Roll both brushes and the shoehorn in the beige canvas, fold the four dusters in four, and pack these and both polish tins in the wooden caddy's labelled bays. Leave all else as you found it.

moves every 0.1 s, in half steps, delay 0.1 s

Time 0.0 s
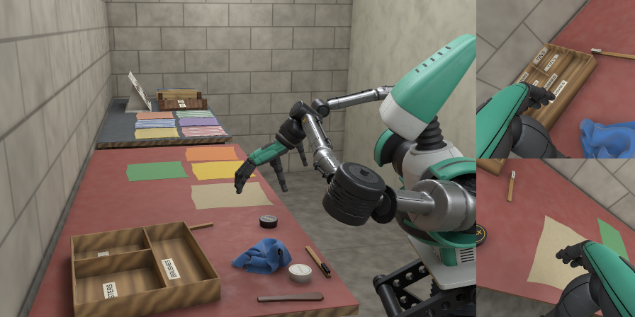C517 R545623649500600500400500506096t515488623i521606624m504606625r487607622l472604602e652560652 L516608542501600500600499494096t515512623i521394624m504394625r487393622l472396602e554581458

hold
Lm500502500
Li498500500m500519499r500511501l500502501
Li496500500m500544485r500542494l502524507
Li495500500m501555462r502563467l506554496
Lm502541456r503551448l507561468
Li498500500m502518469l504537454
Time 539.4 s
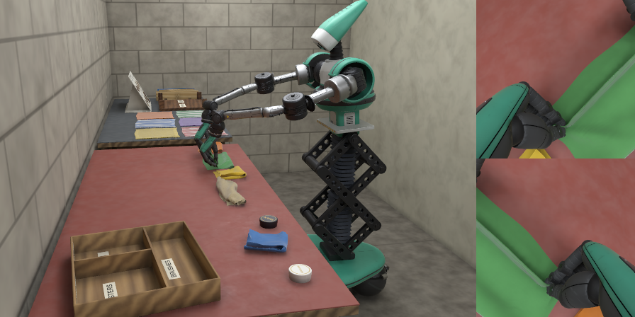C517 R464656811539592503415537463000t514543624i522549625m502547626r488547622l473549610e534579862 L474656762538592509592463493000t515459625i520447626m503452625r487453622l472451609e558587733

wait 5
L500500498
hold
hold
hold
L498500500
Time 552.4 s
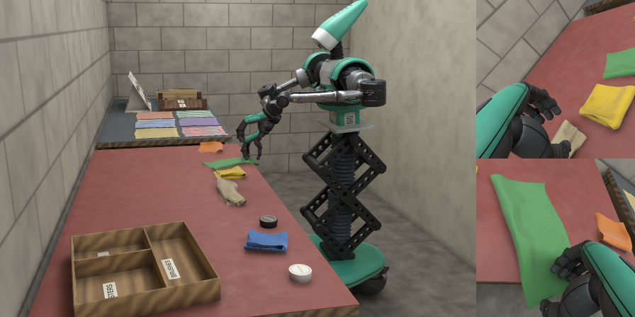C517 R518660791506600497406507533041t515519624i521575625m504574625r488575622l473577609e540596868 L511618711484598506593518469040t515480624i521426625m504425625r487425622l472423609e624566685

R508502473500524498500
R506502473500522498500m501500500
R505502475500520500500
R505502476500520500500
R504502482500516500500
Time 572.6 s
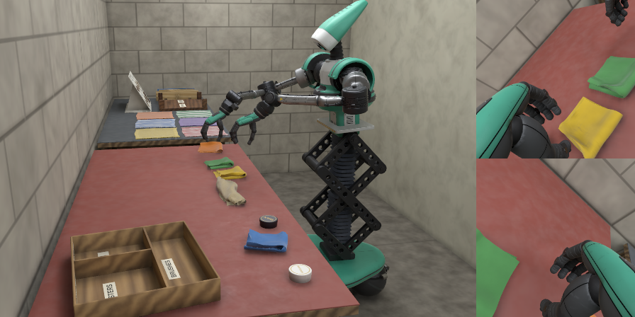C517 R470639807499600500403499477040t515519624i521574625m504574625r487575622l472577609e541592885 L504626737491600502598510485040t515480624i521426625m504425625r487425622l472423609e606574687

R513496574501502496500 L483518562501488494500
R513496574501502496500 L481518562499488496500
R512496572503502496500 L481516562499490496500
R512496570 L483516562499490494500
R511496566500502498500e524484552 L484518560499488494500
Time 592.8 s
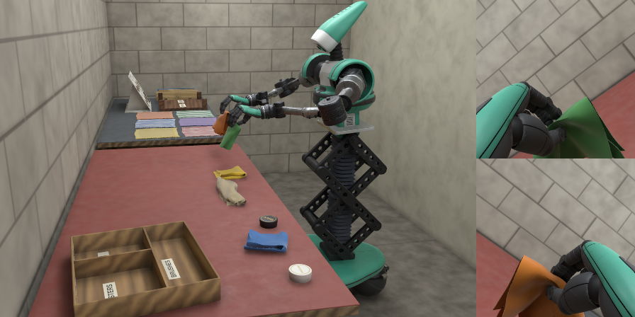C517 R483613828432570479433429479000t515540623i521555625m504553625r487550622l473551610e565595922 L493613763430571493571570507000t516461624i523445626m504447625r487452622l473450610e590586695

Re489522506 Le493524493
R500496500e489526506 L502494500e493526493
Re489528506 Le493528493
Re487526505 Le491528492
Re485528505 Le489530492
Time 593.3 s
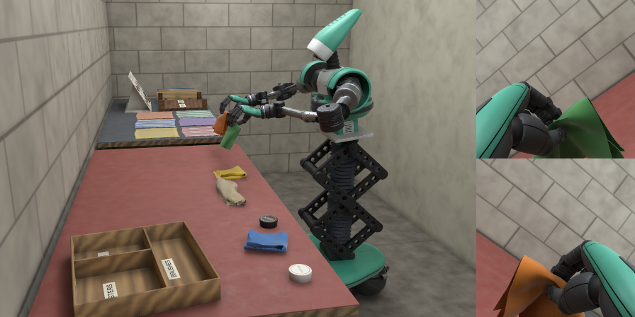C517 R482613828432570479433429479000t515540623i521555625m504553625r487550622l473551610e562602923 L493613763430571493571570507000t516461624i523445626m504447625r487452622l473450610e588593693

Re485530503 L500498500e489532494
Re485530503 Le489530494
R502498500e485528503 Le487528493
Re483530503 L502500502e485530493
Re484530501 Le487530495
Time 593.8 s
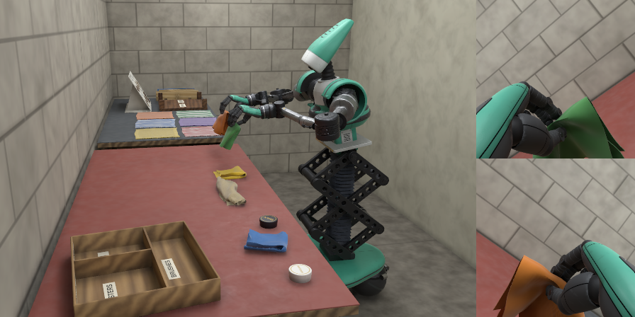C517 R482613828432571479433429479000t515540623i521555625m504553625r487550622l473551610e558610924 L493613763430571493571570507000t516461624i523445626m504447625r487452622l473450610e584602691

R500500500e485524501 L500500500e489524496
Re490518500 Le493516496
Re494514501 L500500500e495514497
R502500500 L500500500e496508499
hold
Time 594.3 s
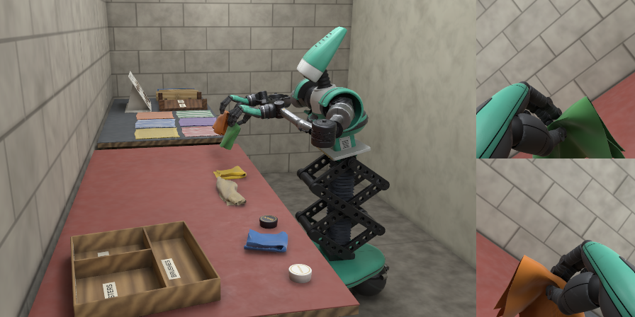C517 R482613828432570479433429479000t515540623i521555625m504553625r487550622l473551610e555615924 L493613763430571493571570507000t516461624i523445626m504447625r487452622l473450610e582606691

hold
hold
hold
hold
hold
hold
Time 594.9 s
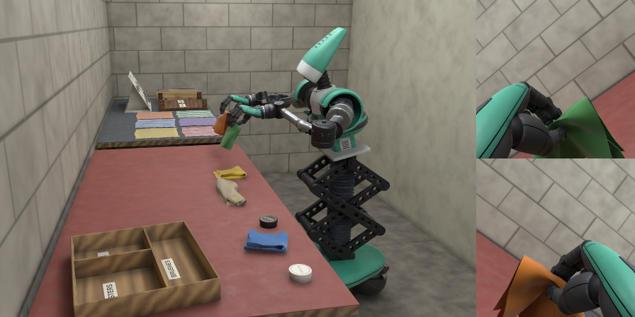C517 R482613828432570479433429479000t515540623i521555625m504553625r487550622l473551610e555615924 L493613763430571493571570507000t516461624i523445626m504447625r487452622l473450610e582606691

B501501500
B503506502
B506512503
B509519505
B512526507
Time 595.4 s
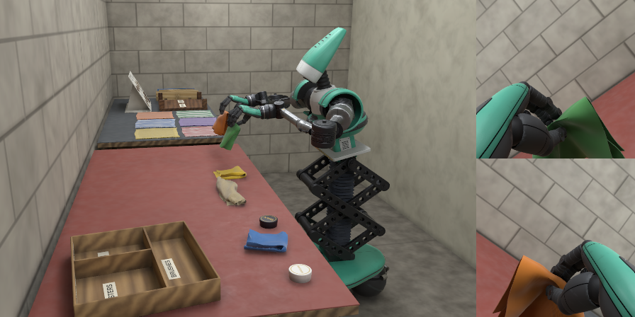C517 R481613824432570479433429479000t515540623i521555625m504553625r487550622l473551610e553615918 L492613759430571492571570507000t516461624i523445626m504447625r487452622l473450610e581607685

B515532508
B518536509
B521541511
R498500498 B523547512
B524551513
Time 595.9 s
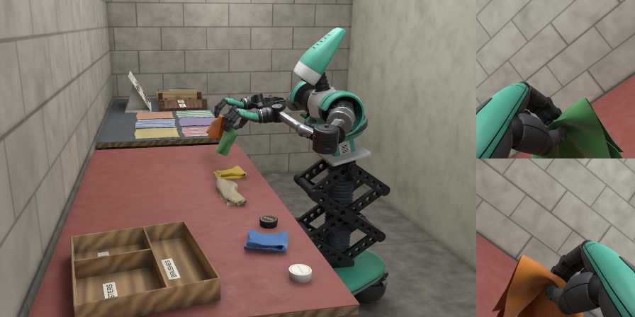C517 R475613798433570476434429477000t515540623i521555625m504553625r487550622l473551610e542615893 L488613734430571490570570510000t516461624i523445626m504447625r487452622l473450610e579607661

B526555514
B528558515
B529560516
B530562516
B530564516
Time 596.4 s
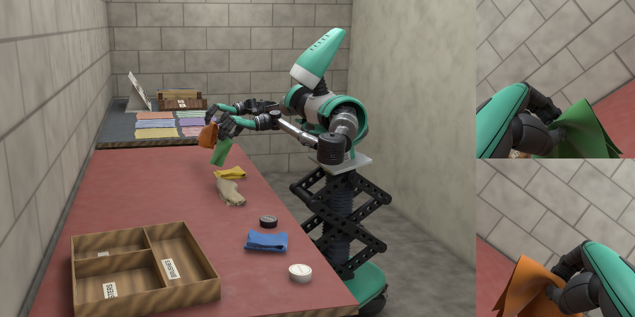C517 R466613755435570473435429473000t515540623i521555625m504553625r487550622l473551610e528615854 L483613692431571486570570514000t516461624i523445626m504447625r487452622l473450610e579607625

B531565517
B531564517
B530564517
B529562516
B529560515
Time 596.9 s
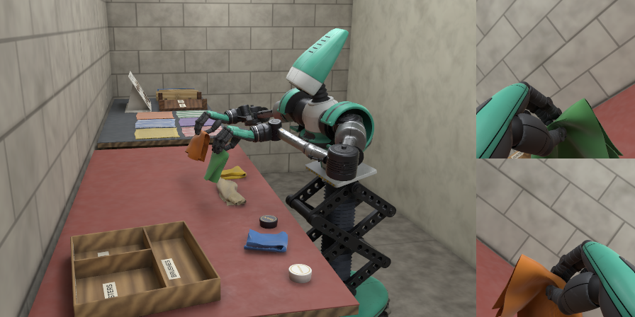C517 R460613708436571469437429469000t515540623i521555625m504553625r487550622l473551610e515615810 L481613646432571482569570518000t516461624i523445626m504447625r487452622l473450610e581607585

B528557515
B526555514
B524551513
B522546512
B520541511
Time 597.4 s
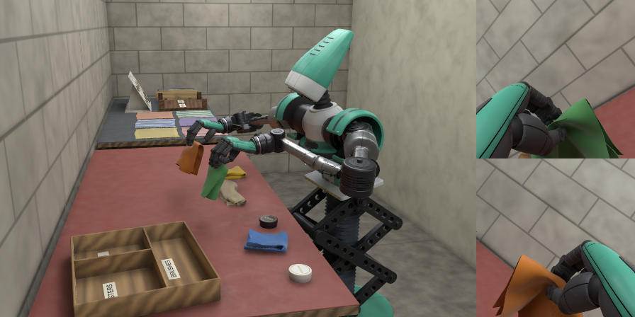C517 R457613667438571465439429465000t515540623i521555625m504553625r487550622l473551610e507615773 L481613606433571478568570522000t516461624i523445626m504447625r487452622l473450610e584607552

B518536509
B515530508
B512524507
B509518505
B506512503
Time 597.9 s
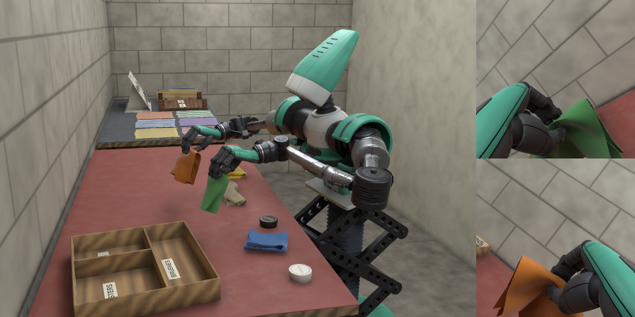C517 R456613643439571463440429463000t515540623i521555625m504553625r487550622l473551610e503615753 L482613583434571476567570524000t516461624i523445626m504447625r487452622l473450610e586607534

hold
hold
hold
hold
hold
